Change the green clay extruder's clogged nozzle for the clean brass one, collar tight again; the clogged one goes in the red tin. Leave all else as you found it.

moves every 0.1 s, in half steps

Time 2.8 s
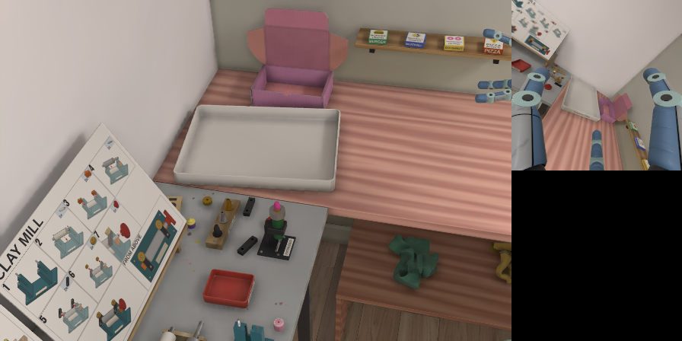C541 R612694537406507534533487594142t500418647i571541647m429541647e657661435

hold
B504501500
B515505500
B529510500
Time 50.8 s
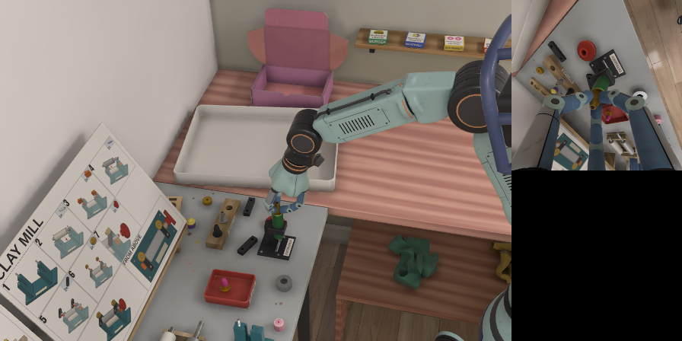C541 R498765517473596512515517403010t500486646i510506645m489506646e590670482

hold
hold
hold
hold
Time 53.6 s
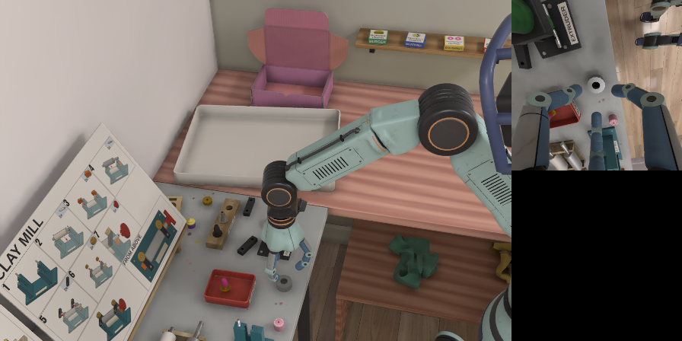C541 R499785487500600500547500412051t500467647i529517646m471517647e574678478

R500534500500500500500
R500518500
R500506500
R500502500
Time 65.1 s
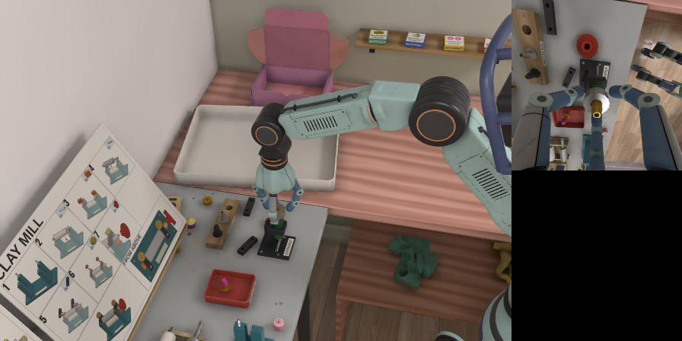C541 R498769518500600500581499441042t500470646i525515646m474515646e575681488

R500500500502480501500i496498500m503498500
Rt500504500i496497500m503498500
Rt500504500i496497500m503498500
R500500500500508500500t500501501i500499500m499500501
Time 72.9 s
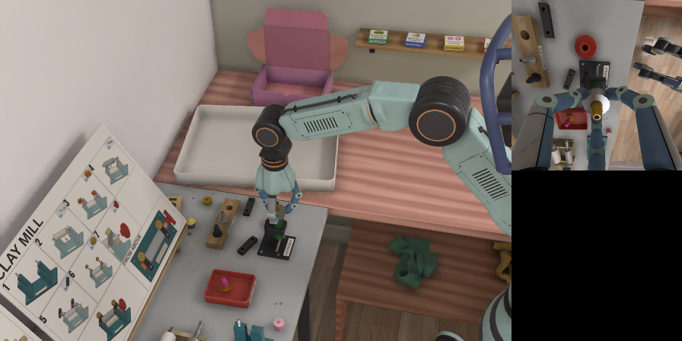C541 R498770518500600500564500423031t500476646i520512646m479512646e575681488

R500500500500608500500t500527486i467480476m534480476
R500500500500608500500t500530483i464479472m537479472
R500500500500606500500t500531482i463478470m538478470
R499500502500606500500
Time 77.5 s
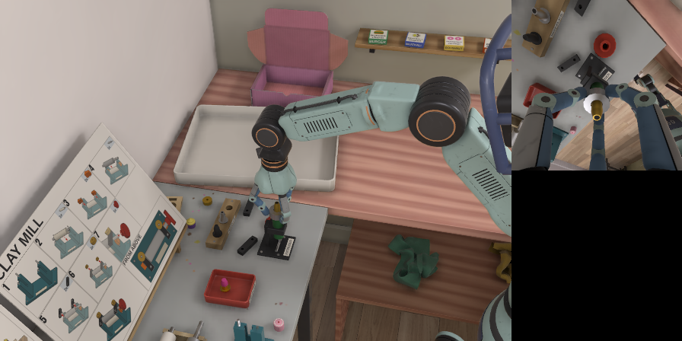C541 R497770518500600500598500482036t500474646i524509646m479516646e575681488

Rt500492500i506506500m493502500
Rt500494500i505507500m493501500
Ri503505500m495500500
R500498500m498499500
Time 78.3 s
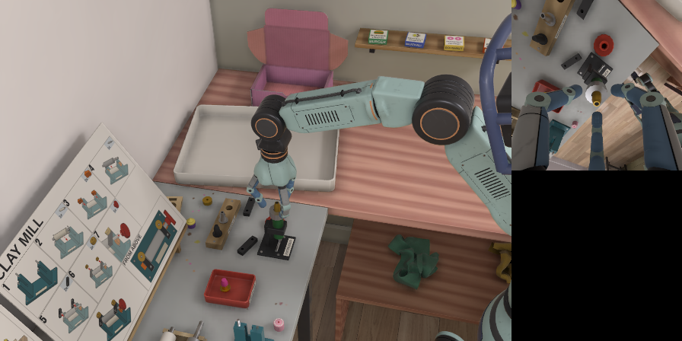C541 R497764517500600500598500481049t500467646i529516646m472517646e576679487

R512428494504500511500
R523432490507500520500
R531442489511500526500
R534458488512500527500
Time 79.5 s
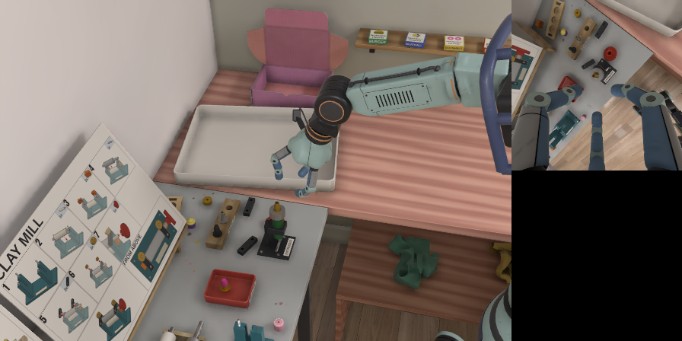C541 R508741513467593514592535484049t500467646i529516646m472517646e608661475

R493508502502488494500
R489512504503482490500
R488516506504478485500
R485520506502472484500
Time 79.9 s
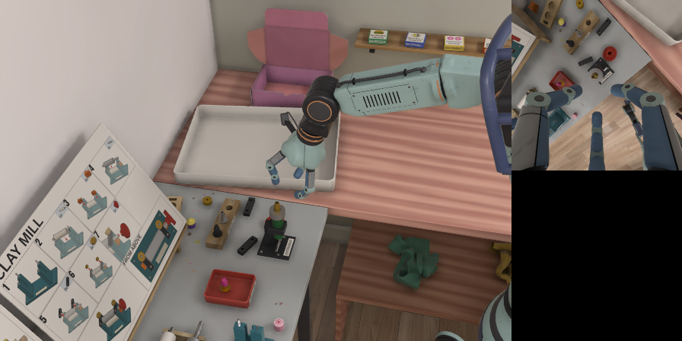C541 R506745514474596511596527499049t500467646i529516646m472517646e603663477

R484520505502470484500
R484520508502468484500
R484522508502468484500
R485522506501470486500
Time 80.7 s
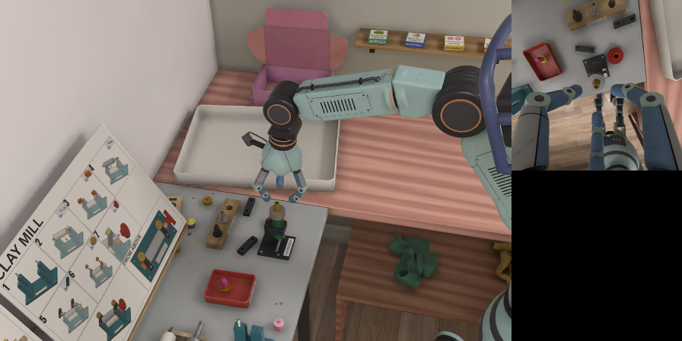C541 R499754517494600502589504546049t500467646i529516646m472517646e584673484

R485524506497468488500
R489532504497468490500
R493544502499466494500
R497548500500466497500
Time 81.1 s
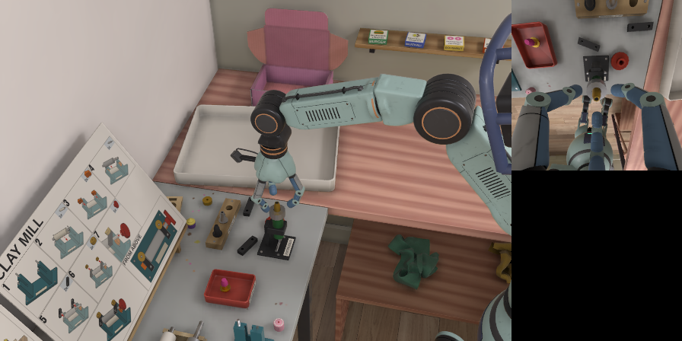C541 R497762517500600500574500567049t500467646i529516646m472517646e577679487

R500548500500470500500
R500540500500478500500
R500526500500484500500
hold
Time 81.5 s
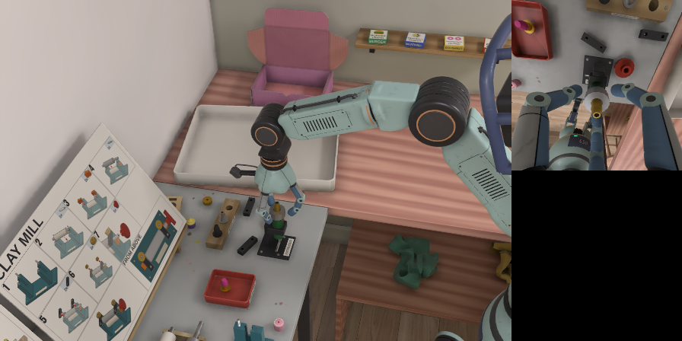C541 R497769517500600500563500578049t500467646i529516646m472517646e575681487

hold
R500500500
Rt500504500i496498500m503498500
hold
Ri496498500m503498500
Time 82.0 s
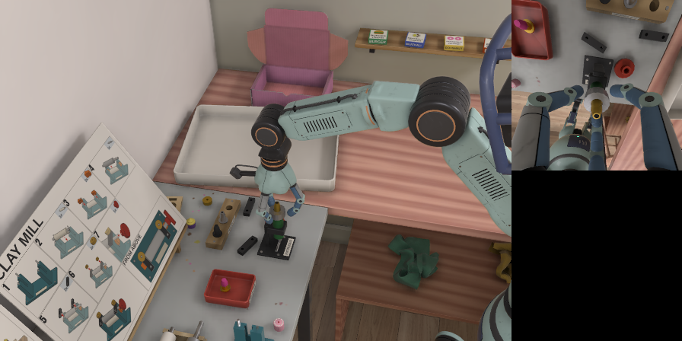C541 R497769517500600500563500578044t500470646i526515646m474516646e575681487

Rt500504500i496498500m503498500
Ri496498500m503498500
Rt500504500i496498500m503498500
Rt500504500i496498500m503498500
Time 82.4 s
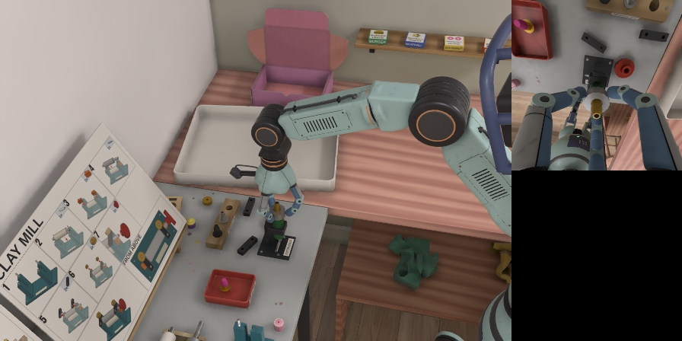C541 R497769517500600500563500578036t500474646i523513647m477513646e575681487

Rt500499500i500501500m503498500
Rt500511496i485491493m514492494
Rt500523489i470483481m528483483
Rt500526487i468481478m530482479
Rt500523488i470482480m529484481
Rt500526486i468480477m532483478
Rt500529484i465479473m535481474
Rt500530483i464478471m537480472
hold
Ri464477471
hold
hold
R501496498
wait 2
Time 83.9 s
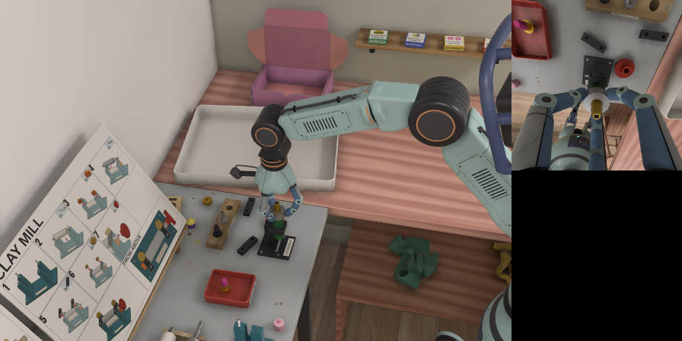C541 R497770518500600500563500578031t500477645i520512646m479512645e575681487

R501496498500518500500
R500496500500538500500
R500496500500546500500
R500496500500548500500
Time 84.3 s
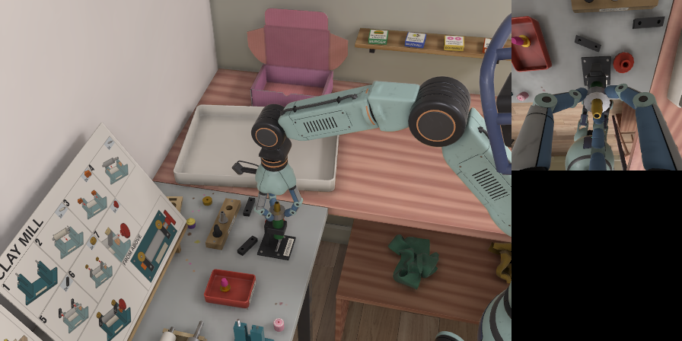C541 R498770517501600500579500561030t500477645i523508646m483514645e575681487

R499496502502546501500i460483471m531476474
R498496503502546501500
R498496503499536502500i457486471m528474475
R498496503500522500500
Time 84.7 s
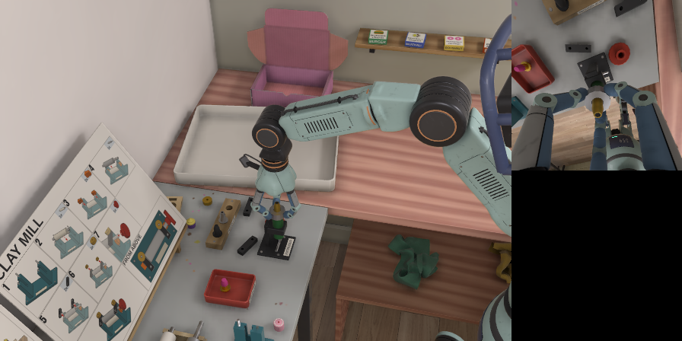C541 R498770517500600500594500534030t500477645i525506646m486516645e575680487

R500500500500496500500i456488471m526472475
R500500500500490500500
hold
Ri456488470m527472474
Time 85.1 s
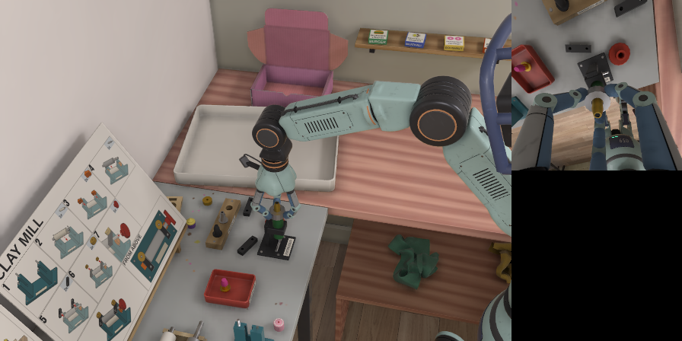C541 R498770517500600500593500536031t500476645i525507646m485515645e575680487

hold
Rt501524487i462488476m524476479
Rt500510496i484495494m510490494
Rt500499500i501500500m499500500
Rt500497500i502501500m497501500
Rt500495500i503503500m496502500
Rt500492500i504506500m490502500
Rt500494501i502508500m490501501
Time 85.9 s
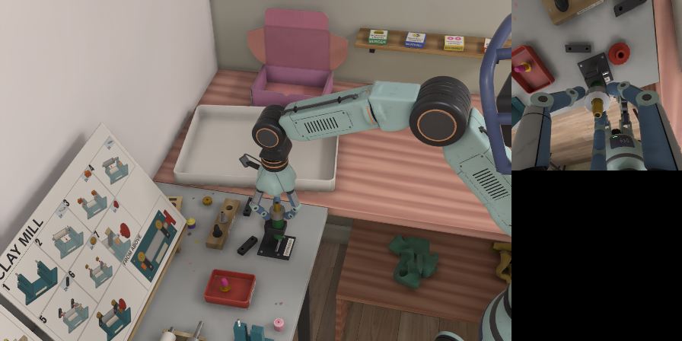C541 R498770517500600500593500536041t500471646i528510646m480517645e575680487

Rt500497501m492499501
Ri499503500
R500488500i499501500
R500472500
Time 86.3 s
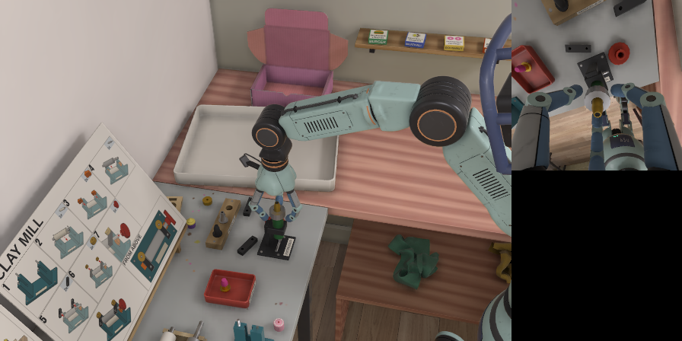C541 R498769517500600500594500535049t500468646i529516646m473516646e575680487

R500450500
R503432500502500501500
R512428497503500510500
R522430491506500519500
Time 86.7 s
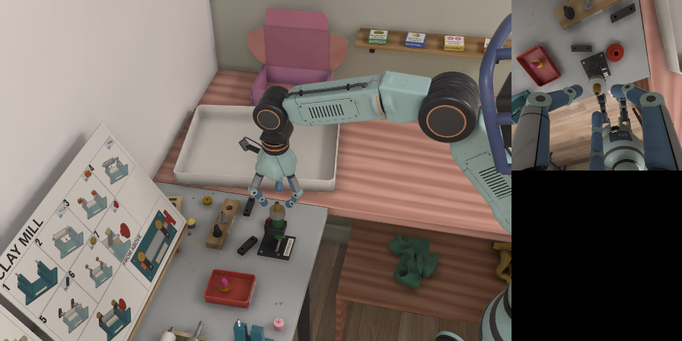C541 R498757517499600501594501535048t500468646i528516646m473516646e580676485

R531442489511500526500
R534456485511500528500
R532466487510500527500
R528470489509500524500
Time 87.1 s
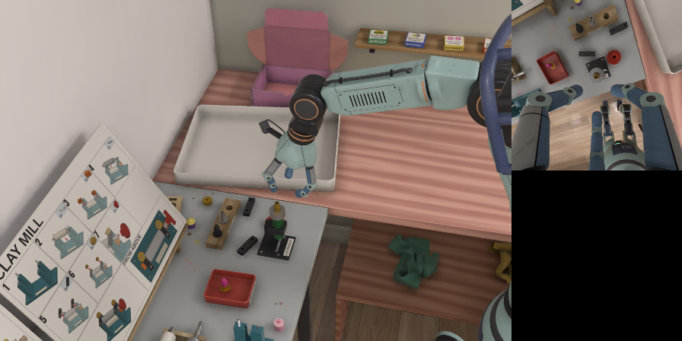C541 R505745514477597509591519536048t500468646i528516646m473516646e599665478

R522476491508500519500
R515484494506500512500
R507494498
R503498500
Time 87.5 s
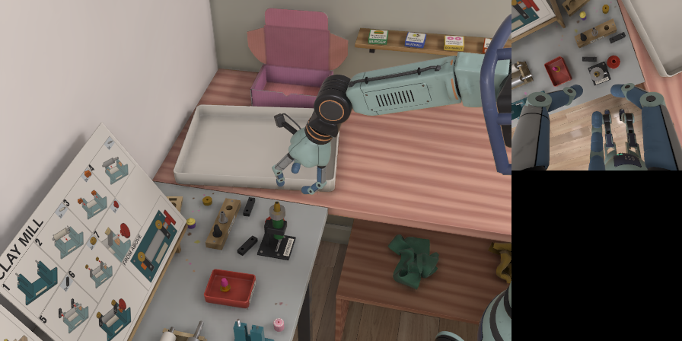C541 R508741513467593514589526537048t500468646i528516646m473516646e608661475

R500500500500500500500
hold
hold
hold
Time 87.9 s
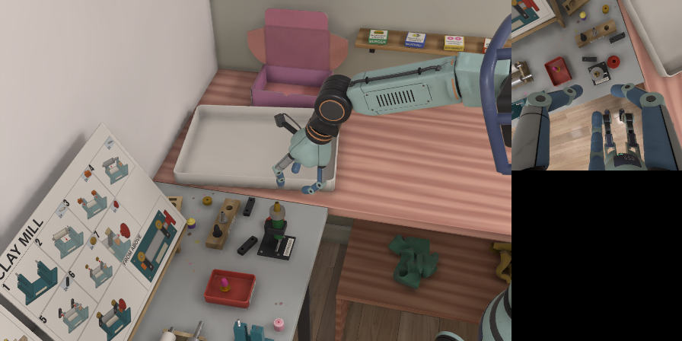C541 R508741513467593514589526537048t500468646i528516646m473516646e608661475

hold
hold
hold
hold
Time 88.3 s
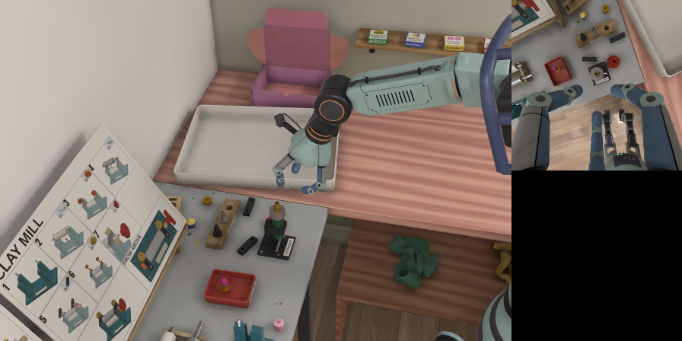C541 R508741513467593514589526537048t500468646i528516646m473516646e608661475

done
